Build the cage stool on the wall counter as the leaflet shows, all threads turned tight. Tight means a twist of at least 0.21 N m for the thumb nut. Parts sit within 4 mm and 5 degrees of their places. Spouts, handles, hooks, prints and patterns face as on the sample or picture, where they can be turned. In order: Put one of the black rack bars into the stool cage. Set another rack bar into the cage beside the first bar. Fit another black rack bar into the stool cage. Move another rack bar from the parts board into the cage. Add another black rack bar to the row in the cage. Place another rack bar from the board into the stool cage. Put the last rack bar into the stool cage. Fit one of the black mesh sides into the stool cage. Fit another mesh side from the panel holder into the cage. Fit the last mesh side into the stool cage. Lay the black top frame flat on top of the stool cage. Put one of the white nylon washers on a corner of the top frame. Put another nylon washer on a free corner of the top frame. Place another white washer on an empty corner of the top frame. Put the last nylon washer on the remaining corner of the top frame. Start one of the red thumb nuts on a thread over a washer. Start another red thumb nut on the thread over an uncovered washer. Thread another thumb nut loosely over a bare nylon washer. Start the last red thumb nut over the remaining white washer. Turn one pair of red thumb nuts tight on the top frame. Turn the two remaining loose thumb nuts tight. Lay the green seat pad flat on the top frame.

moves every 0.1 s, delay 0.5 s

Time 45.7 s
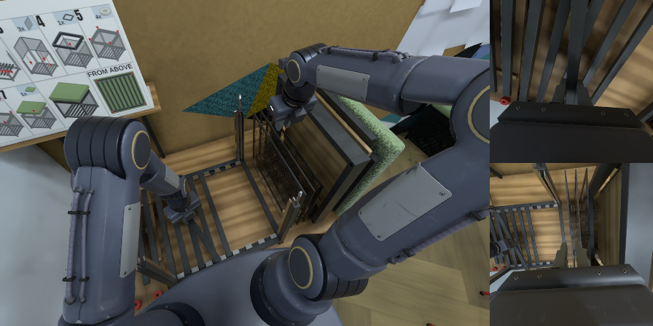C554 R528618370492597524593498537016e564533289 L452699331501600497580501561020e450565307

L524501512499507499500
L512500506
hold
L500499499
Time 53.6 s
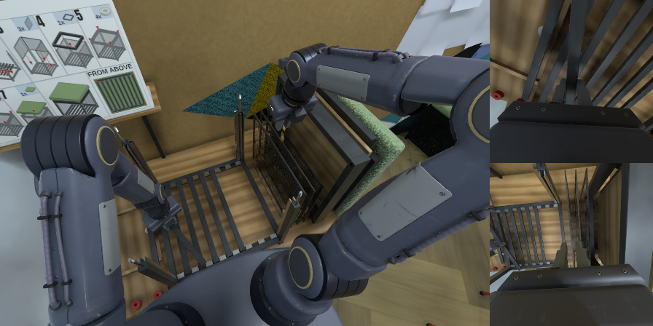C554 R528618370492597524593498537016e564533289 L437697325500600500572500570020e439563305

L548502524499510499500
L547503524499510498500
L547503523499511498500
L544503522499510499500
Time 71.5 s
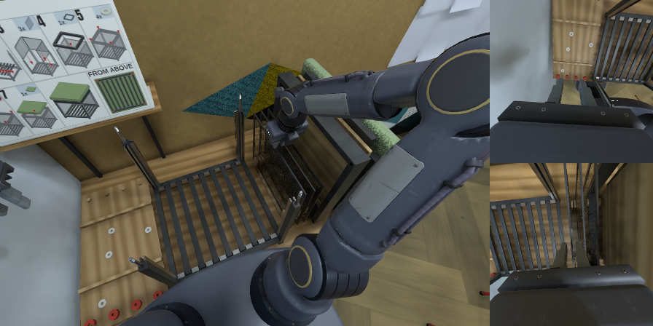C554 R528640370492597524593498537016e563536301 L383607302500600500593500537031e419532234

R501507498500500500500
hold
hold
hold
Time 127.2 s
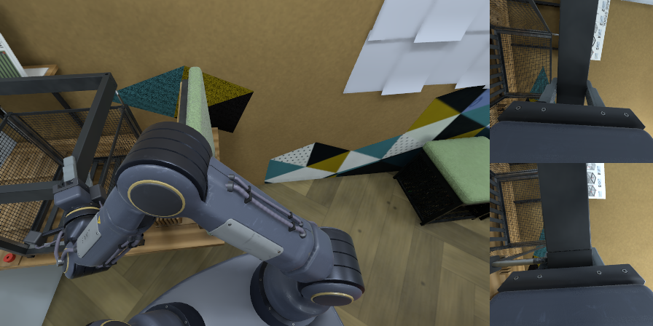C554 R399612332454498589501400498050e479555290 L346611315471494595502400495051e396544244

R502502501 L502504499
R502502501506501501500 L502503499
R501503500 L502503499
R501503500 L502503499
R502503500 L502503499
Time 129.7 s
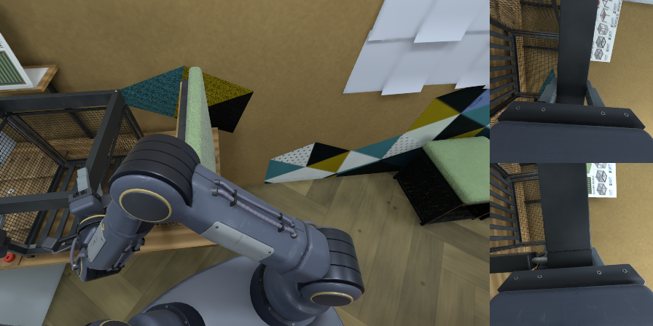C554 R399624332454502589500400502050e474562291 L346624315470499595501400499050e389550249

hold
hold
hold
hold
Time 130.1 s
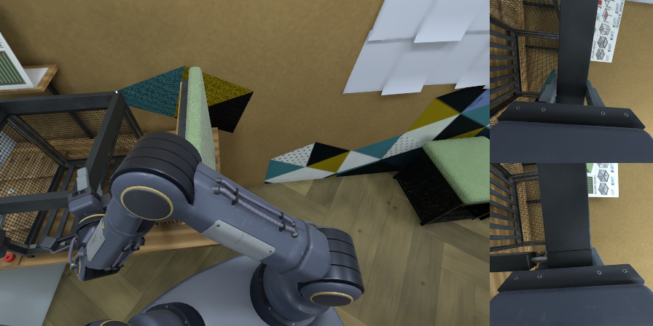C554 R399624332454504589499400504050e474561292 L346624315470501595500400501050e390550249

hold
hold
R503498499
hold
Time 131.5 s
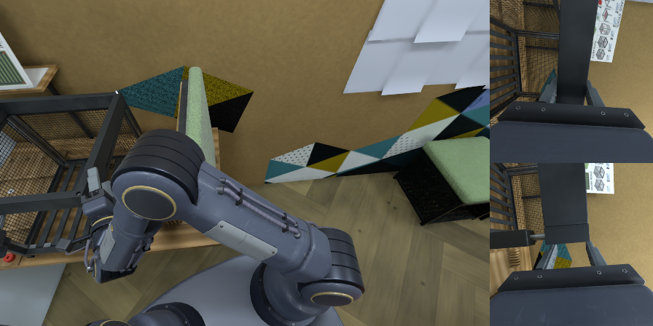C554 R409624331454499589500400499056e477558291 L346625315470501595500400501050e390550249

hold
R502491499498502503480 L502499499499501500510
R503481498495505505500 L502499499499501500508
R504471497492509506500 L502499498
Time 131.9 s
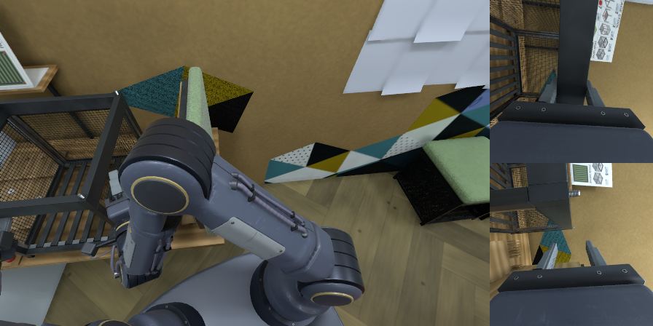C554 R420624329454499589500400499056e480554292 L346629315470498595500400498050e385555252

R505465496491511507500
R505461495490512509500 L502499497
R505459495490513510500 L502499495
R506461496490512509500 L505499487
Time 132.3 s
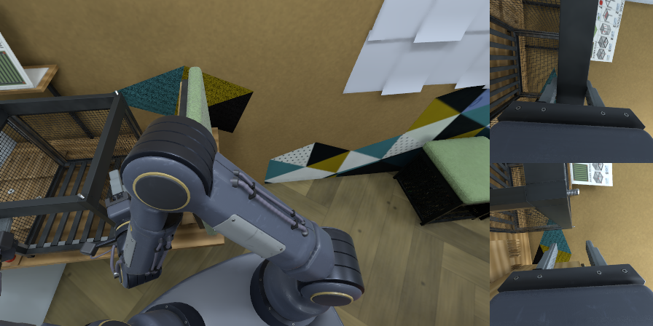C554 R420623329455500589501400500056e481554292 L346629315470499595500400499050e385555252

R507463496490512509500 L509499478
R511466496490513509500 L512495469497502502500
R515470497490513509500 L513491466494505504500
R521477499490512509500 L511486478491508506500
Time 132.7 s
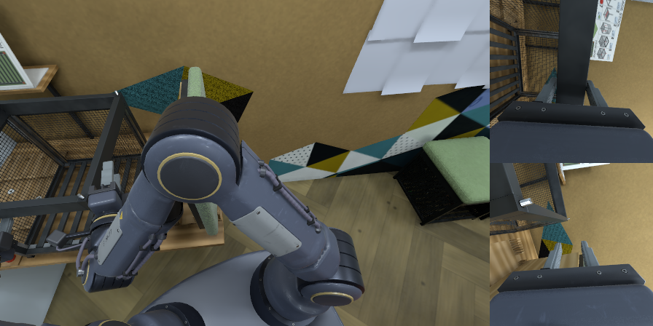C554 R422609328469508595513402512036e489546291 L346629314471499596500400499058e385554252

R526482501490512509500 L507483492489510507500
R531488504490512509500 L505482500488511508500
R535492504490513509500 L504481500487512508500
R540497505490513509500 L504481499487512508500
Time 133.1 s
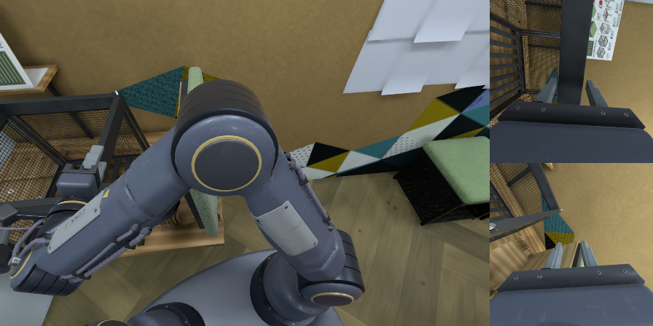C554 R424593327485519597530407523036e497541291 L349629306471501596501400501058e387553248

R543500505490513509500 L503481498487511508500
R543502505489512509500e531493510 L504482499488511508500
R544503505489513509500 L504481499488511508500
R544503505489513509500 L505483499487511508500
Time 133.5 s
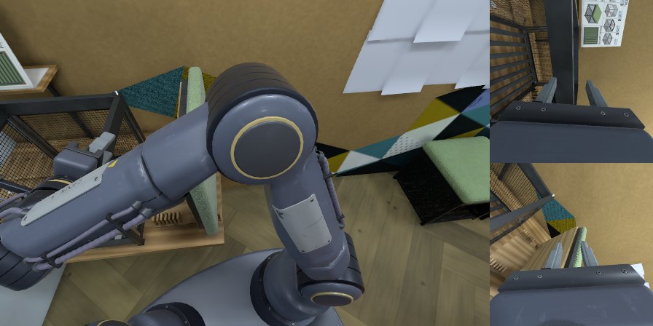C554 R434585327498533594546416530036e505537292 L352622300484513598512402515058e396544242

R543502505490512509500 L506484498487511508500
R543502505490512509500 L509486498488511508500
R544502505489513509500 L511489499488511508500
R542502504489513508500 L514492500488511507500
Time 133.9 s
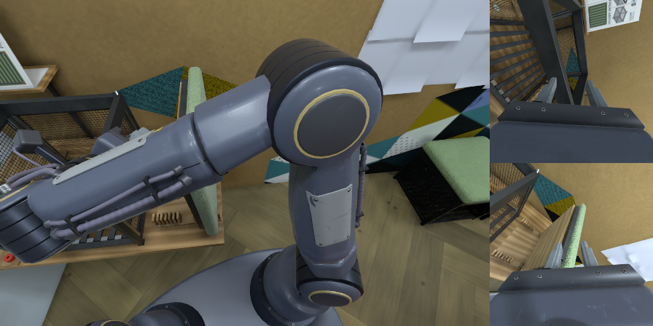C554 R451585329510547588562428532036e518533295 L353615300498530595527408530058e405538237

R543502504489513508500 L516493500487511507500
R542503504490512509500 L519496500487511508500
R542502504490512509500 L521498500488511508500
R543502504490513509500 L522499500488511508500
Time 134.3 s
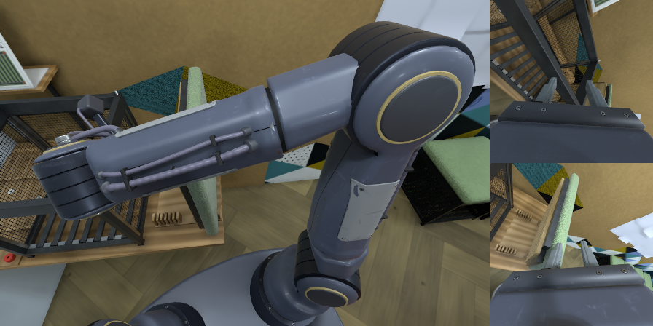C554 R469587331518562576577443529036e534530296 L355608299508548587544419540058e412535232

R542502504490513509500 L522499500487511508500
R542502504489513509500 L521499500487511508500
R541501504489512509500 L521499500488511508500
R540501503490512508500 L521499500487511508500
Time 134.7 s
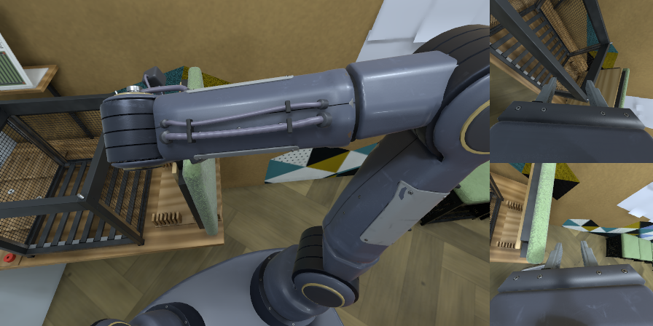C554 R487588333521576562588458521036e551530292 L361606300515565575559433546058e417533228

R540501503490512508500 L521499500487511507500
R540501504490512508500 L520499500488511507500
R541501504489513509500 L520499500488511508500
R540501504489513509500 L519498499487511508500
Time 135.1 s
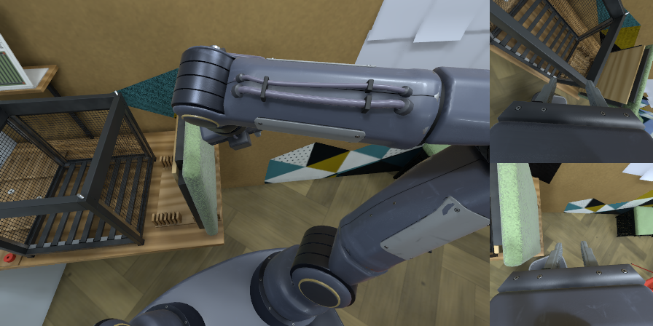C554 R504589335520587545596473509036e567533285 L370606300517579559573450546058e420532224

R539501504490512508500 L519498499487511507500
R538501504491512508500 L519498500487511507500
R535500504491511508500 L519498500488511508500
R529500503492509506500 L519498500488511508500
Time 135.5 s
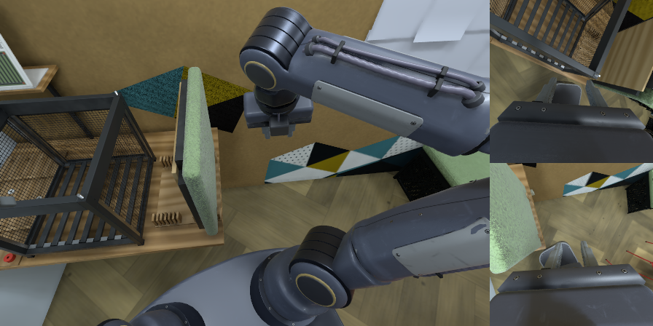C554 R521590337515595528599486495036e576537275 L378606300516590540585467540058e421533222

R519500502495506504500 L517498499489510507500
R510500500 L513498499491508505500
L508499499494505504500
L504499499497503502500
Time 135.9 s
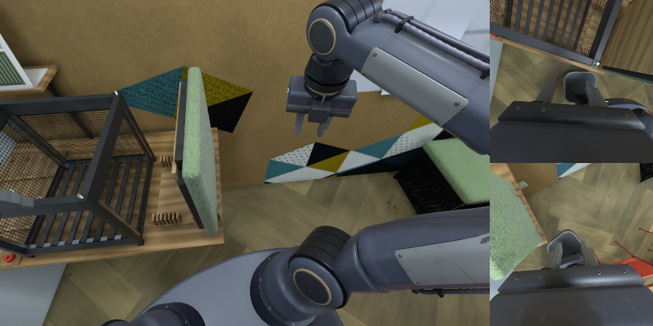C554 R538590339505599511598497478036e579538268 L386605300510597521594484530058e420533222

hold
hold
hold
hold
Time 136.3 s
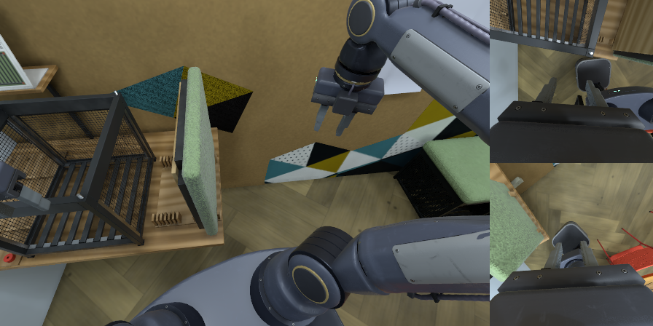C554 R547591340499600503595502469036e578538266 L393604300501600504598498518058e418533225

hold
R499500500 L500501500
R498500500
L499501499
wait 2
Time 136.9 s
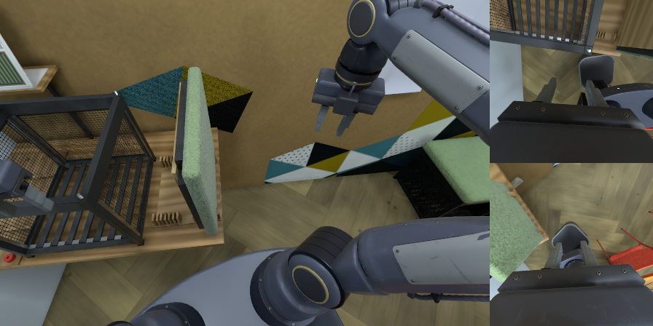C554 R547591339499600503595502469036e579538266 L394604300499600501599501515058e418533226

L501499499
B501503499
B502509496
B503516493
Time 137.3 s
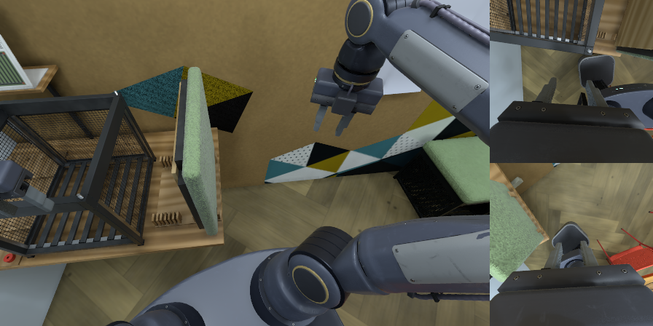C554 R546591340499600503595502469036e578538267 L394605300499600501599501515058e418533226

B504523490
B505529488
B506535486
B508540483
B509546480
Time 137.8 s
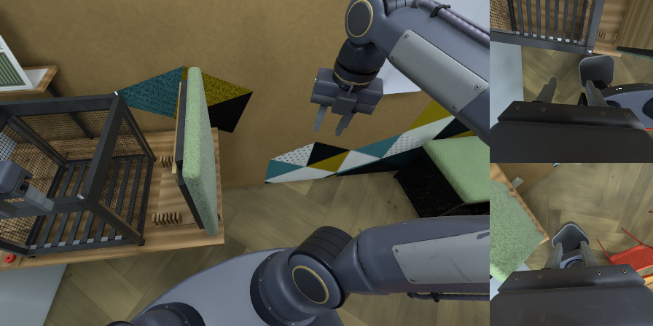C554 R546591340499600503595502469036e578538266 L394604300499600501599501515058e417533226

B510551478
B511556477
B512559476
B513563474
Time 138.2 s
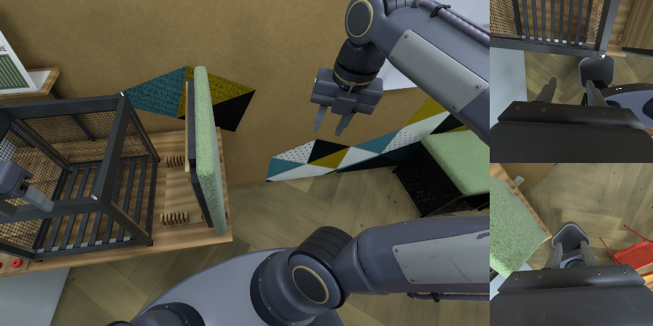C554 R546591340499600503595502469036e578538267 L394604300499600501599501515058e418533226

B513566472
B514568470
B514571469
B515571470
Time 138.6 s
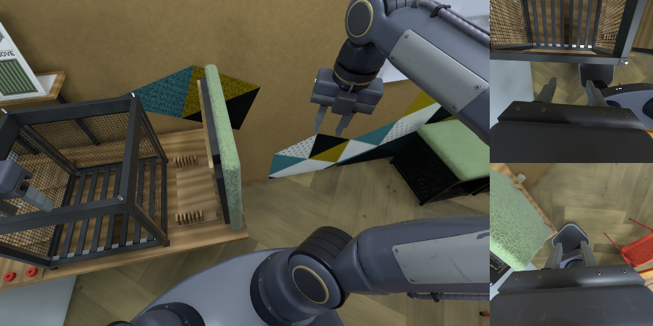C554 R546591340499600503595502469036e578538267 L394604300499600501599501515058e418533226

B515572470
B515572470
B514572470
B514570470
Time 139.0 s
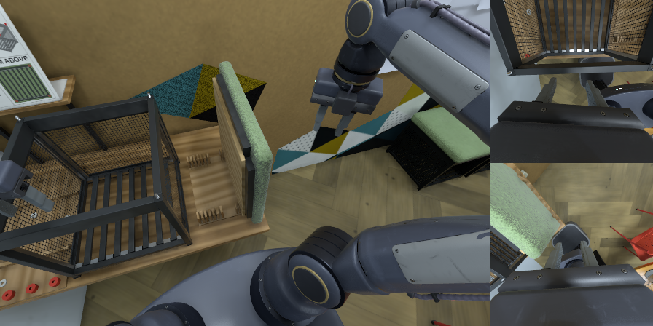C554 R546591340499600503595502469036e578538267 L394604300499600501599501515058e418533226

B514568471
B514566472
B513564473
B512561474
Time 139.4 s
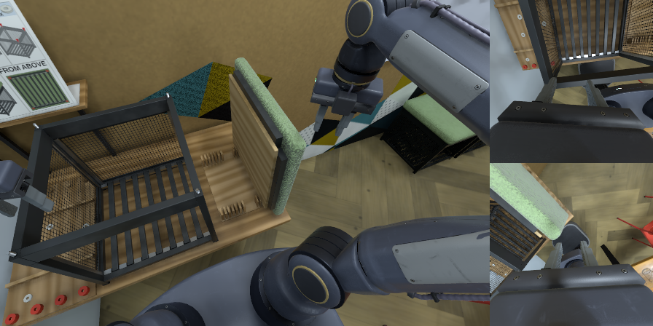C554 R546591340499600503595502469036e578538267 L394604300499600501599501515058e418533226

B511556476
B511552478
B510548480
B508543482
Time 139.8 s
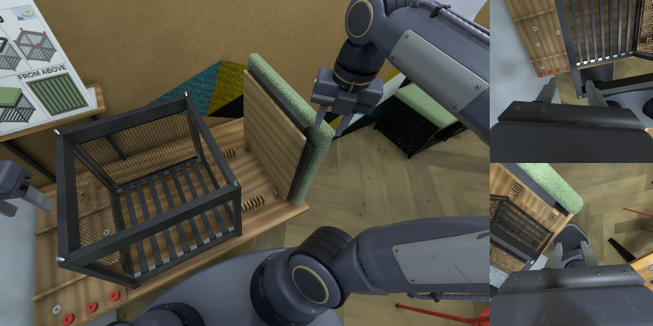C554 R546591340499600503595502469036e578538267 L394604300499600501599501515058e418533226

B507537484
B506531487
B504524490
B503518492
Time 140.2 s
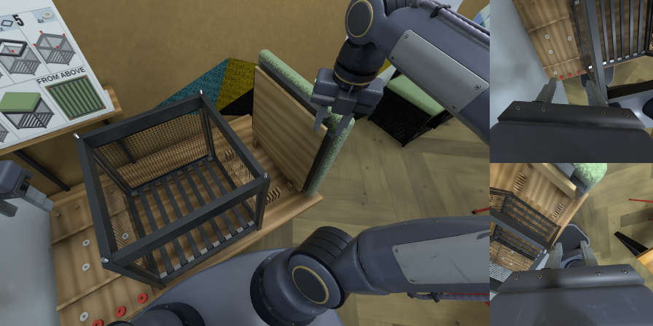C554 R546591340499600503595502469036e579538267 L394605300499600501599500515058e418533226

B502511495
hold
hold
hold
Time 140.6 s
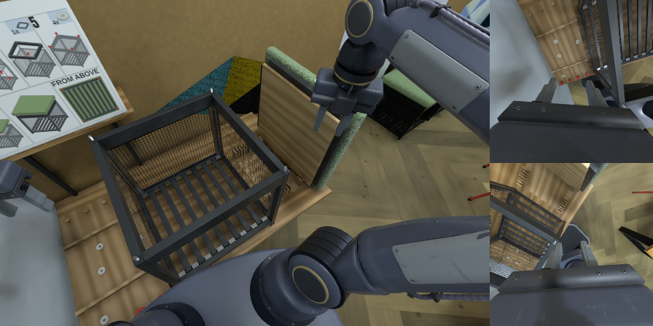C554 R546591340499600503595502469036e579538267 L394605300499600501599500515058e419533226

hold
hold
L497506508500501500474
L495513516500503500500
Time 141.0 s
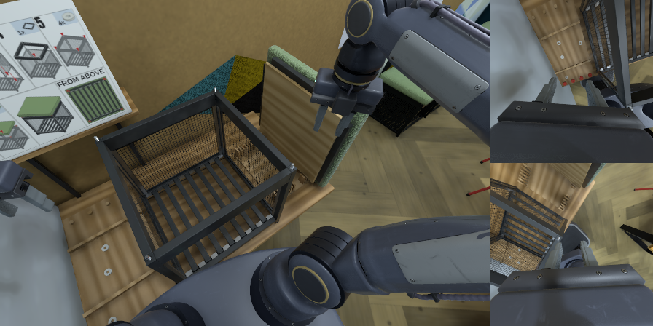C554 R546591340499600503595501469036e579538267 L394605300499600501599500515058e419533226

L497528518500507500500
L500541515500512500500
L503548511501515499500
L505552509501517499500
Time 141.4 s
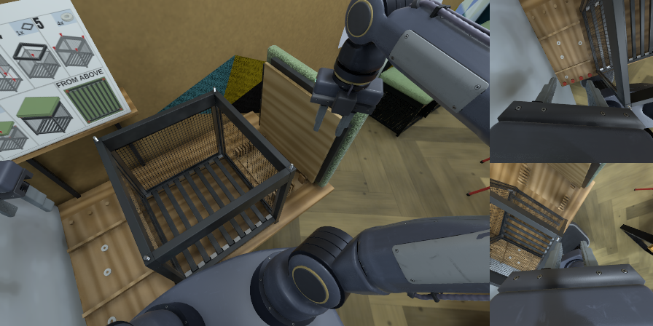C554 R546591340499600503595502469036e578538267 L394604300499600501599501515058e418533226

L506551507501517500500
L507551506501517500500
L507551506501517500500
L507550506501516500500
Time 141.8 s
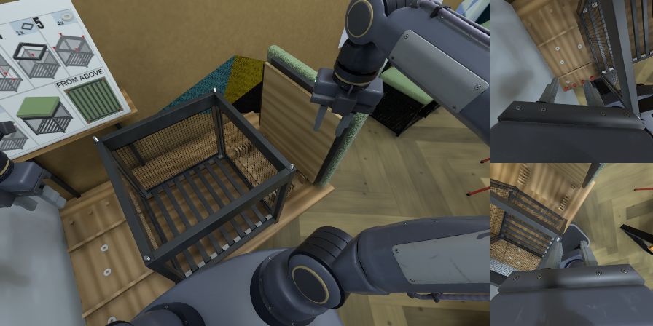C554 R546591340499600503595502469036e578538267 L393616307499600501600501505043e414533235

L507551505501517500500
L507550506501517499500
L508550506501516499500
L508551506501516500500
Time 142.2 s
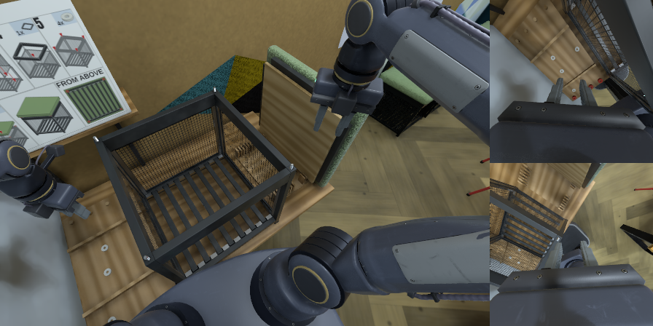C554 R546591340499600503595502469036e578538267 L395638311501600501598499480032e409536246

L507551506501517500500
L507551506501517500500
L507550506502517500500
L507549505502517500500
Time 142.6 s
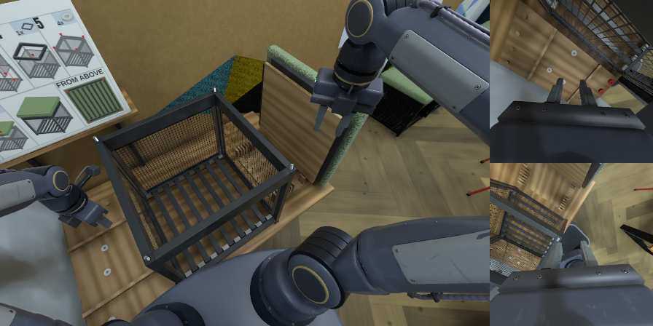C554 R546591340499600503595502469036e578538266 L398660314502600502590499456032e402543261

L506547504501515500500
L505541504501512500500
L503532502501508500500
L501522501501504500500
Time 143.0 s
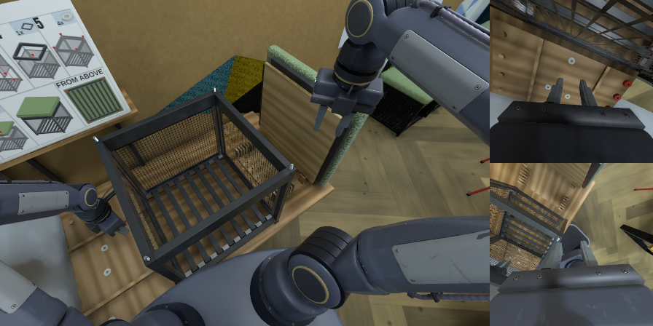C554 R546591340499600503595502469036e578538266 L401683317503600502576499435032e396556277

L500511500
hold
hold
L500499499
